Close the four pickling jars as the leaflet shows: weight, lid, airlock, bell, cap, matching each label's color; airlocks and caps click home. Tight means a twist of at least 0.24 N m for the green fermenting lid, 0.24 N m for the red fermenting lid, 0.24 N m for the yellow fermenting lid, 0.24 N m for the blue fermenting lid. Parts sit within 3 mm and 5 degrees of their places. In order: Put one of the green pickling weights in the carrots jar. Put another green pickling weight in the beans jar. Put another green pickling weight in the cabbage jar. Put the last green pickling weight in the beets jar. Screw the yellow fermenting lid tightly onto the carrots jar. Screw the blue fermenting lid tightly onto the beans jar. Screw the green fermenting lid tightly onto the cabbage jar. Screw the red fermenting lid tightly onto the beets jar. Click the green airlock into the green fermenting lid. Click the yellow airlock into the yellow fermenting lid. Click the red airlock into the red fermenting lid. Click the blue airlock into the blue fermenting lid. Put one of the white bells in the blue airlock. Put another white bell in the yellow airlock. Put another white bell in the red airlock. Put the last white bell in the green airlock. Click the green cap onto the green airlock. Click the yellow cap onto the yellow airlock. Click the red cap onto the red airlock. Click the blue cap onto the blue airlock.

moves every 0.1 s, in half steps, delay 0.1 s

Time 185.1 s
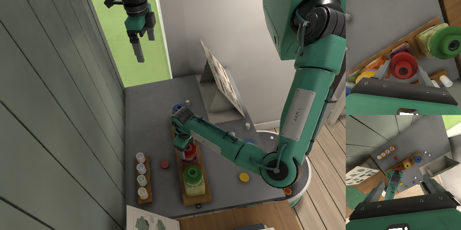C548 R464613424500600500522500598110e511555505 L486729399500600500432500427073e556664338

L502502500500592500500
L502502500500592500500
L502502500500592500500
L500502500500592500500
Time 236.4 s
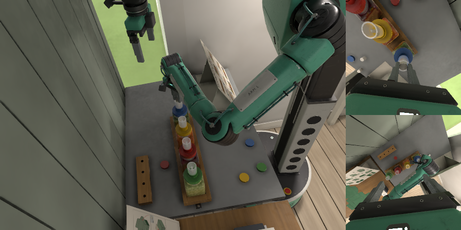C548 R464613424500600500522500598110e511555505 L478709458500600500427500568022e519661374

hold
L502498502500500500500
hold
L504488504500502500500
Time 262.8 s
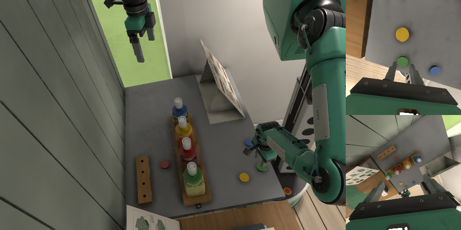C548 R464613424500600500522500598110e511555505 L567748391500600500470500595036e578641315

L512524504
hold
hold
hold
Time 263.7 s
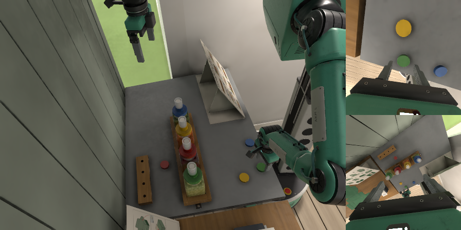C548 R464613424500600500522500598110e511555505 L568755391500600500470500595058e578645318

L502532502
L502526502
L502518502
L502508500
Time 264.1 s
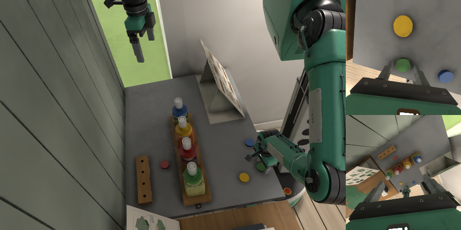C548 R464613424500600500522500598110e511555505 L568762392500600500470500595058e578649320

hold
hold
hold
L500500502500500500460
L500500502500500500460
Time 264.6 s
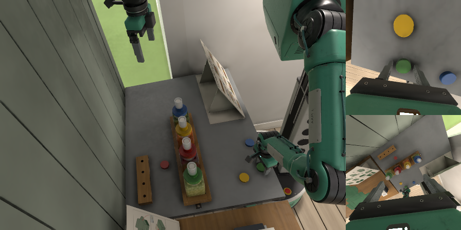C548 R464613424500600500522500598110e511555505 L568762391500600500470500595058e578649320

L502498502500500500460
L502498502500500500490
L498488500500500500490
L490470500500500500490
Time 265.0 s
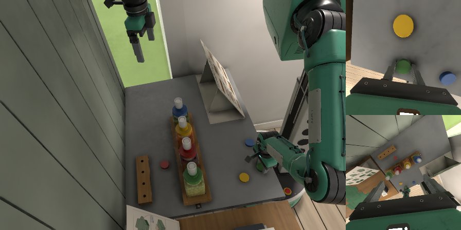C548 R464613424500600500522500598110e511555505 L568762391500600500470500595042e578649319

L472454493
L448442486
L429434482
L417426480
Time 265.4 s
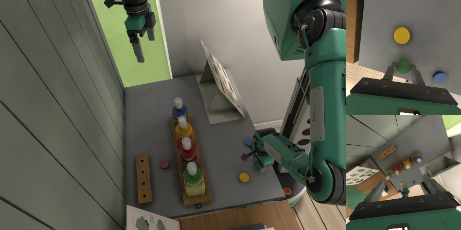C548 R464613424500600500522500598110e511555505 L559752389500600500470500595042e576640316

L413424477
L413422477
L413422477
L413422477
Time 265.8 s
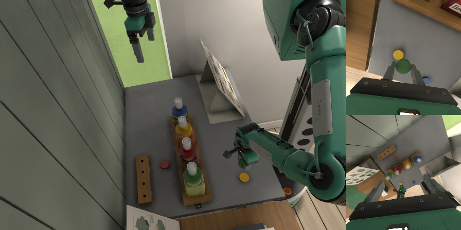C548 R464613424500600500522500598110e511555505 L540735384500600500470500596042e573629312

L415422475
L417422478
L415424477
L415424477
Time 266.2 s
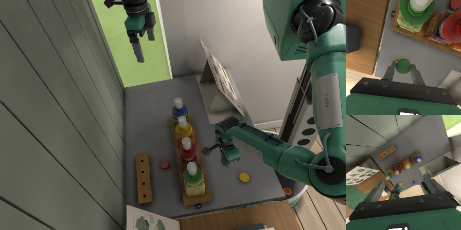C548 R464613424500600500522500598110e511555505 L520719378500600500471500596042e571623311

L415424477
L415426479
L421436480
L431452480
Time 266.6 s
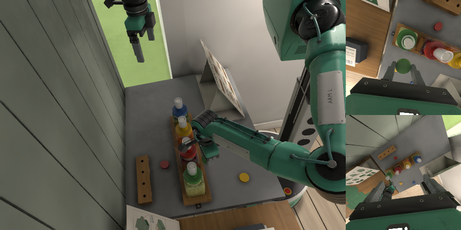C548 R464613424500600500522500598110e511555505 L501703373500600500471500596042e566621312

L450480487
L480508497
L500518502
L504510502
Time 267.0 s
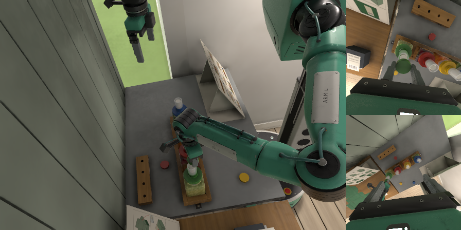C548 R463613424500600500522500598110e511555506 L492701370501600500471500596042e563622313

hold
hold
hold
L494512498e490502504
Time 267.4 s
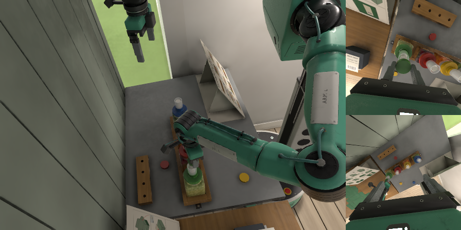C548 R464613424500600500522500598110e511555506 L492702370500600500471500596042e562622313

L488526496
L490526498
L498520500
L504512502
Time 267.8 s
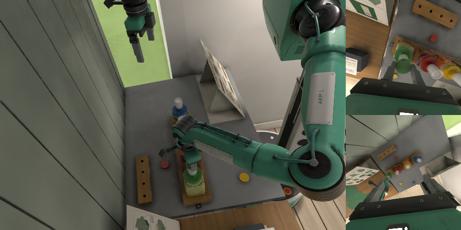C548 R463613424500600500522500598110e511555506 L490707369501600500471500596042e560624314

L504506502
L502506502
L502508502
hold
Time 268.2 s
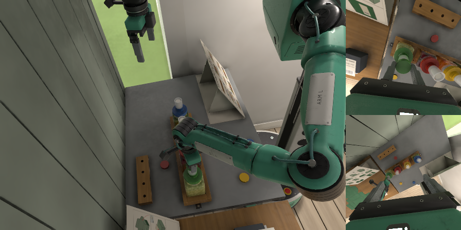C548 R464613424500600500522500598110e511555506 L490709369500600500471500596042e560625315

L502500502
hold
hold
L504506502
L504514502
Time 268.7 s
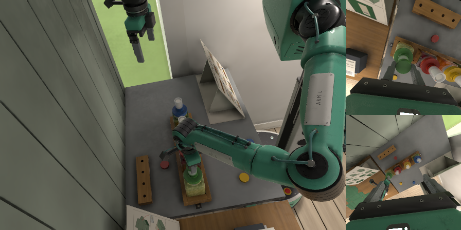C548 R464613424500600500522500598110e511555506 L490710369500600500471500596042e560625315

L502512502
L502514502
hold
hold
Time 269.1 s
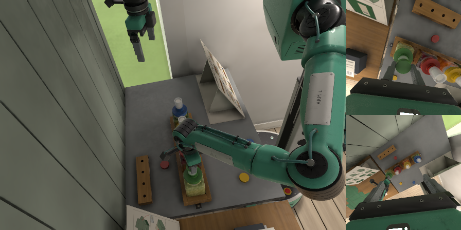C548 R464613424500600500522500598110e511555505 L490711369500600499471500596042e560626315

L504510502
L504504502
L504500502
L502496502
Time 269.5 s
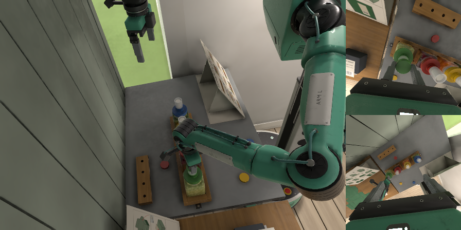C548 R464613424500600500522500598110e511555505 L490711369500600500471500596042e560626315

hold
hold
L502496502500500502514
hold
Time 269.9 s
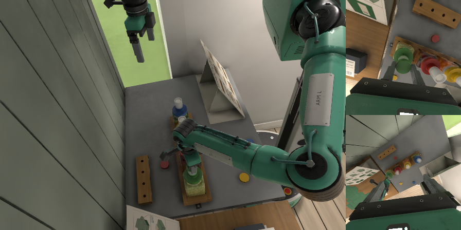C548 R464613424500600500522500598110e511555506 L490711369500600500471500596042e560625315

hold
hold
L504486502
L506466502
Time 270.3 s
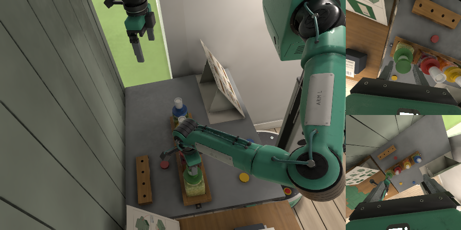C548 R464613424500600500522500598110e511555506 L490710369500600500471500596056e561625315

L526472507
L558506514
L582542516
L591562519
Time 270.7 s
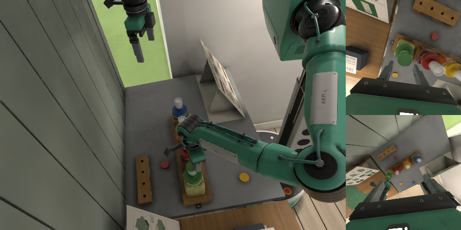C548 R464613424500600500522500598110e511555506 L498709371499600500471500596056e566623312

L591570519
L589572519
L591574519
L591574519
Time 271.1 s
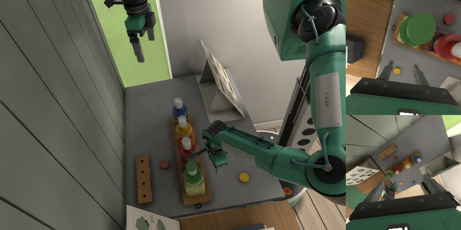C548 R464613424500600500522500598110e511555505 L518724375500600500470500596056e571625312

L591574519
L591572519
L584568516e504528508
L572558514
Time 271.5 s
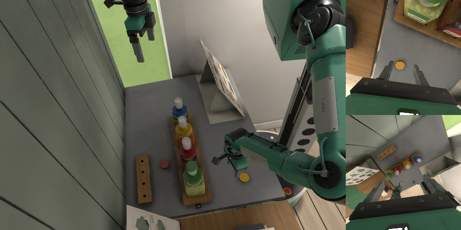C548 R464613424500600500522500598110e511555505 L538741378500600500470500595056e574631313

L550544509
L526534507
L510522504
L504510502
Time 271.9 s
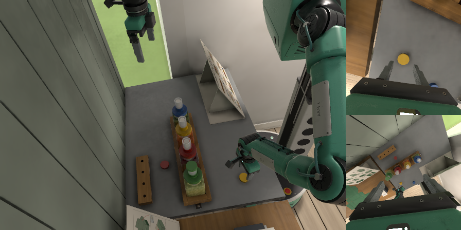C548 R464613424500600500522500598110e511555505 L546750380499600500470499596056e575635314

hold
hold
hold
L500514502498500500503
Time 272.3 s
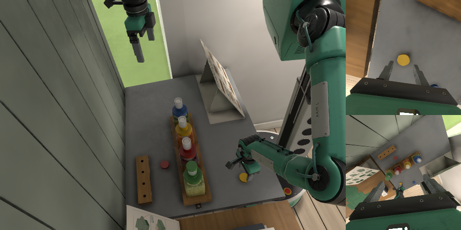C548 R464613424500600500522500598110e511555505 L546751380500600500470500595056e574636314

L500532502
L502540502
L502538502
L502530500500500500500
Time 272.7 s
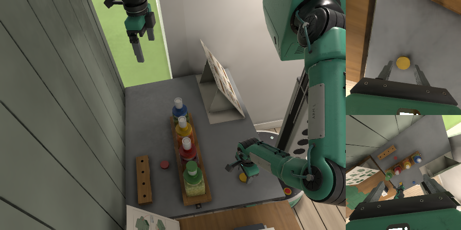C548 R464613424500600500522500598110e511555505 L546760380500600500470500595059e573642317

L502520500
L502508502
hold
hold
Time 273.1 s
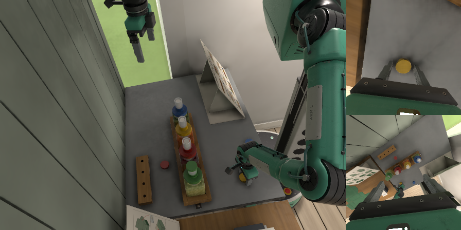C548 R464613424500600500522500598110e511555505 L546762380500600500470500595059e573643318

L502498502500500500460
L502498502500500500460
L502498502500500500460
L502498502500500500490
L498488504500500500490
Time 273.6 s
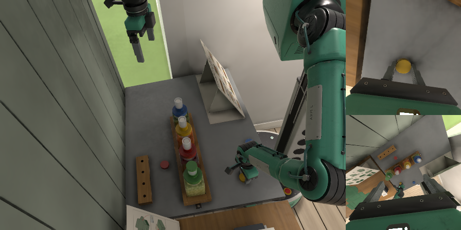C548 R464613424500600500522500598110e511555505 L546762380500600500470500595042e573643318

L492470508500500500490
L475454519
L457442537
L442434550
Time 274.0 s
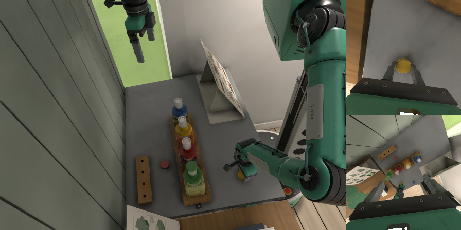C548 R464613424500600500522500598110e511555505 L542755383500600500470500595042e571641317

L432428556
L428424558
L426422560
L428422558
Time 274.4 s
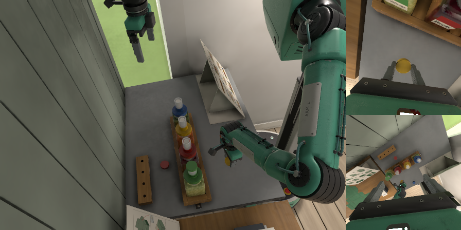C548 R464613424500600500522500598110e511555505 L527740395500600500470500596042e561642321

L430422560
L430422560
L430422560
L430424560
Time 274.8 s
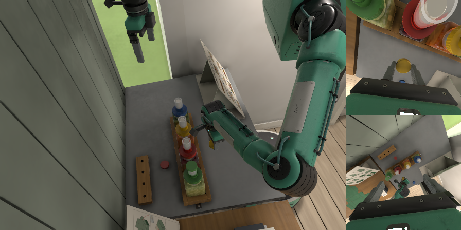C548 R464613424500600500522500598110e511555505 L511723407500600500471500596042e548644327

L432424560
L432424560
L430426560
L434436558
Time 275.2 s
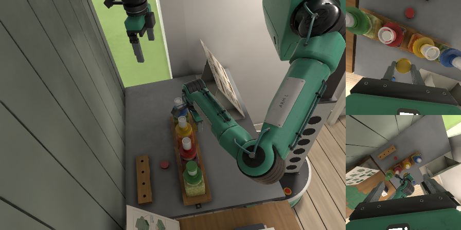C548 R464613424500600500522500598110e511555505 L495706420500600500471500596042e533644338

L442452552e443490548
L463480539e461494535
L485508520
L502518506
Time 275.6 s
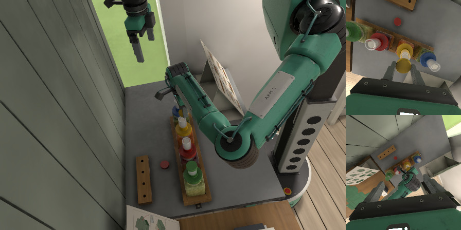C548 R463613424500600500522500598110e511555505 L484699429500600499471501596042e525643346

L506510500
hold
hold
hold
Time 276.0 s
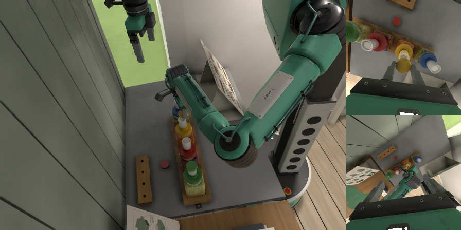C548 R464613424500600500522500598110e511555505 L485701429500600500471500596042e525643346

hold
L492512500
L486526496
L492526498
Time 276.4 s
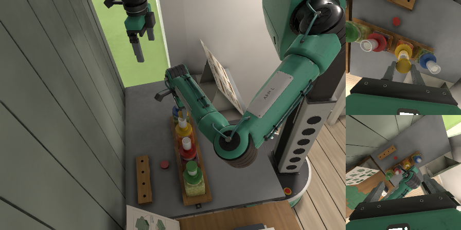C548 R464613424500600500522500598110e511555505 L483703429500600499471501596042e525644346

L500520500
L502512502
L502508502
L502508502
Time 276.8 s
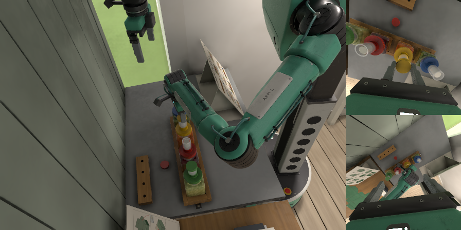C548 R464613424500600500522500598110e511555505 L482708429500600500471500596042e526646347

L502508502
L502506502
hold
hold
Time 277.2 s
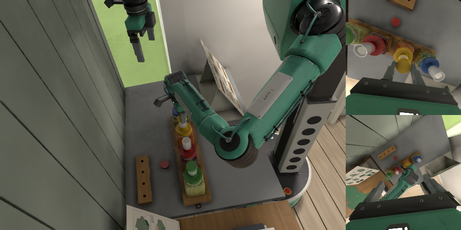C548 R464613424500600500522500598110e511555505 L483708429500600499471501596042e526646347

hold
L502500502
L502500502
L502502502
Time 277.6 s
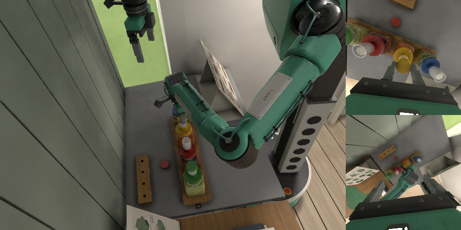C548 R464613424500600500522500598110e511555505 L483709429500600500471501596042e526646347

L502502502
L502504502
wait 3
L502506502
hold
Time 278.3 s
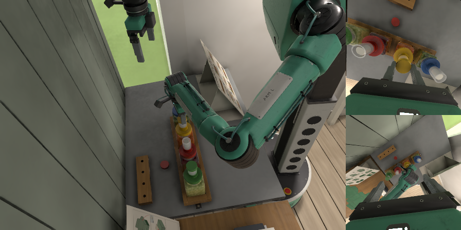C548 R464613424500600500522500598110e511555505 L483710429500600499471500596042e526646347

L504504502
L502504500
L500504500
L500504502
L500504504
hold
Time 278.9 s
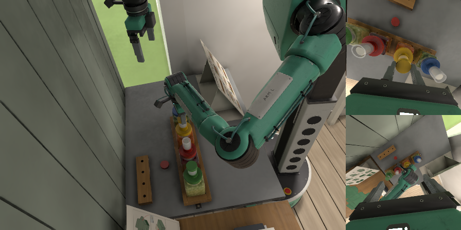C548 R464613424500600500522500598110e511555505 L483710429500600500471500596042e526646347

L502504504
hold
L504504506
L504504504502500500500
L506504502
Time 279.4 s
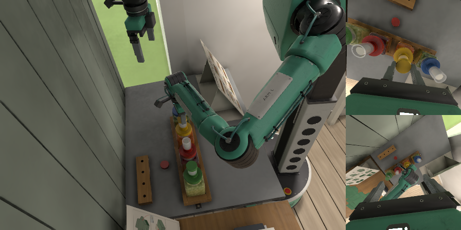C548 R464613424500600500522500598110e511555505 L483710429500600499471501596042e526647347

hold
hold
L506504500
L504506498
hold
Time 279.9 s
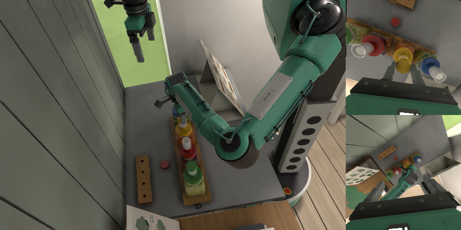C548 R464613424500600500522500598110e511555505 L483710429500600500471500596042e526646346

L502504498
L500504498
L498506498
hold
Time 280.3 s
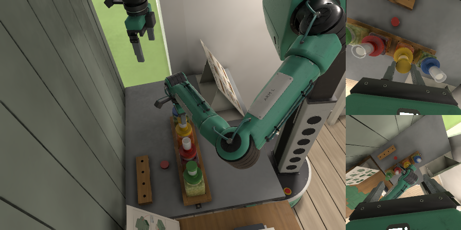C548 R464613424500600500522500598110e511555505 L483710429500600501471500596042e526646346

L498504500
L496504502
L496506504
hold
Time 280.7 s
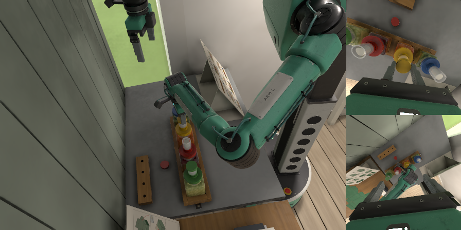C548 R464613424500600500522500598110e511555505 L482710429500600500471500596042e526646347

L500504506
L502504508
hold
L504504508
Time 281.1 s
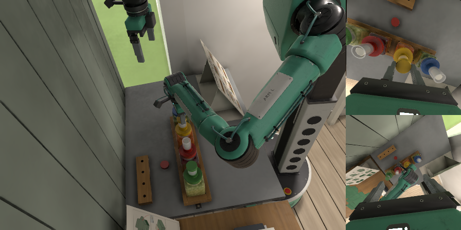C548 R464613424500600500522500598110e511555505 L482710429500600500471500596042e526647347

L506504510
L506504508
L506504506
L504504504
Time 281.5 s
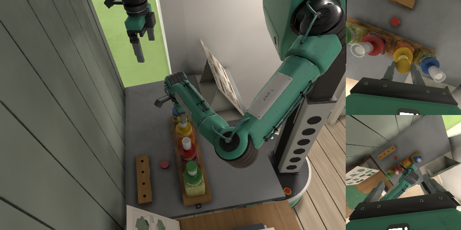C548 R464613424500600500522500598110e511555505 L483710429500600500471500596042e526647347

L506504502
L508504500
hold
L508504502
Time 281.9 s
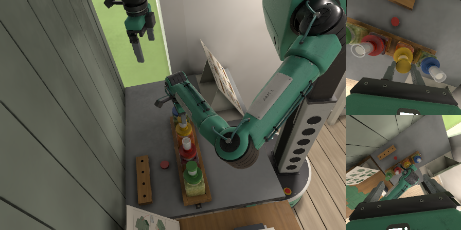C548 R464613424500600500522500598110e511555505 L483710429499600500471500596042e526647347

L508504500
L508504498
L508506496
L506506496
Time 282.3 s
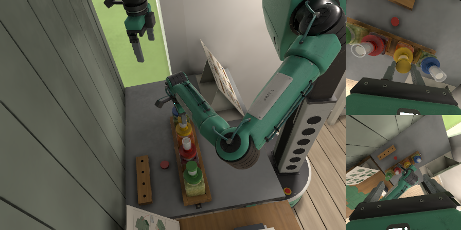C548 R464613424500600500522500598110e511555505 L483710429499600501471499596042e527646346

L506506494
L504506492
L502506494
hold
